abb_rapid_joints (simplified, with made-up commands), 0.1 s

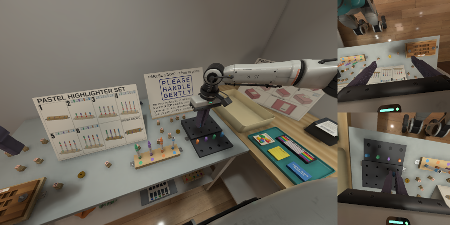R joints 107 57 -114 103 -83 78 -135, 457 -299 891, 0 0 -100, 2 100 0, 11. L joints 125 64 -96 109 -67 109 -132, 380 315 1093, 0 0 -100, 0 100 0, 128. Torso joints 336. Base. Head -19 42. Camera 149 -27 1312, 70 -24 -67, -33 -95 0
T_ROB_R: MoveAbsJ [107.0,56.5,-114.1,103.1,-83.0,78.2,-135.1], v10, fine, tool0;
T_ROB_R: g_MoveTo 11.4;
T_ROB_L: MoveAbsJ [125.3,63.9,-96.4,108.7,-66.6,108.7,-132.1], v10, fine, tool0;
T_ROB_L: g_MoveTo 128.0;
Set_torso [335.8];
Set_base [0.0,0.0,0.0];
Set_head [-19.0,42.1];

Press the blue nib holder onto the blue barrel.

T_ROB_R: MoveAbsJ [109.9,51.6,-113.2,106.2,-79.9,79.5,-127.9], v400, fine, tool0;
T_ROB_R: g_MoveTo 0.4;
T_ROB_L: MoveAbsJ [125.2,64.0,-96.4,108.8,-66.6,108.7,-132.1], v10, fine, tool0;
Set_base [-0.1,0.1,0.0];
Set_head [-18.8,42.0];
